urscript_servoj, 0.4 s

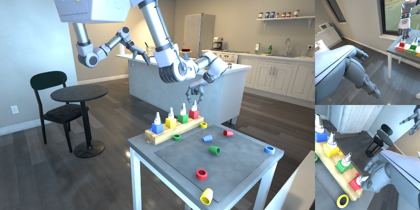R joints 9 15 89 53 -102 -91, 406 -273 995, -1 -1 -100, -13 99 0, 34, tips 15 22 125, 23 71 125, 5 72 125, -11 40 66, -27 37 59. L joints 9 12 114 49 -95 -16, 460 194 1146, -18 -27 -95, -77 64 -3, 96, tips 15 12 123, 26 -105 124, 5 -106 125, -16 -106 122, -40 -102 103. Torso joints 713. Base. Camera -470 -720 1347, 72 59 -37, 63 -77 1
servoj([0.1583, 0.2695, 1.5555, 0.9183, -1.7770, -1.5876]) # right
rq_move(165) # right
set_thumb([0.015, 0.022, 0.125]) # right
set_index([0.023, 0.071, 0.125]) # right
set_middle([0.005, 0.072, 0.125]) # right
set_ring([-0.011, 0.040, 0.066]) # right
set_little([-0.027, 0.037, 0.059]) # right
servoj([0.1649, 0.2099, 1.9932, 0.8468, -1.6552, -0.2843]) # left
rq_move(0) # left
set_thumb([0.015, 0.012, 0.123]) # left
set_index([0.026, -0.105, 0.124]) # left
set_middle([0.005, -0.106, 0.125]) # left
set_ring([-0.016, -0.106, 0.122]) # left
set_little([-0.040, -0.102, 0.103]) # left
set_torso([0.713])
set_base([0.000, 0.000, 0.0000])

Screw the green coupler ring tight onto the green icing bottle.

servoj([0.1017, 0.3562, 1.6774, 1.0274, -1.7921, -1.5210]) # right
set_index([0.023, 0.071, 0.126]) # right
set_middle([0.005, 0.072, 0.126]) # right
set_ring([-0.012, 0.040, 0.065]) # right
